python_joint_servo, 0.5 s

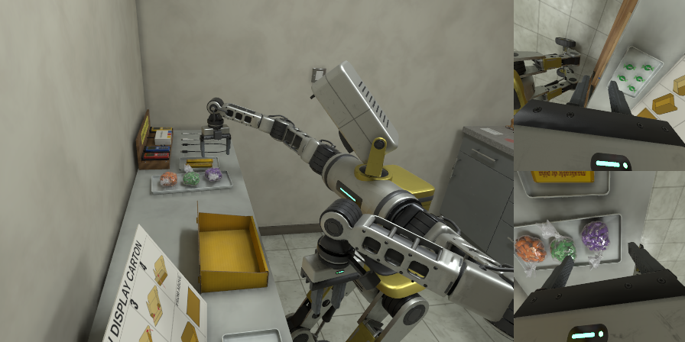R joints 115 89 -99 61 -98 104 -119, 310 -673 132, 0 0 -100, -100 0 0, 100. L joints 129 67 -107 124 -67 98 -34, 330 260 182, -1 0 -100, 100 -2 -1, 36. Torso joints 360. Base. Camera 680 689 733, -35 -83 -44, -93 36 5
right.servo_j([2.009, 1.550, -1.726, 1.062, -1.706, 1.820, -2.073])
right.gripper.move(0.100)
left.servo_j([2.245, 1.161, -1.860, 2.160, -1.161, 1.709, -0.598])
left.gripper.move(0.036)
torso.move(0.360)
base.move(0.000, 0.000, 0.000)

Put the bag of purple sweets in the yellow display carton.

right.servo_j([1.899, 1.566, -1.786, 1.091, -1.624, 1.669, -1.959])
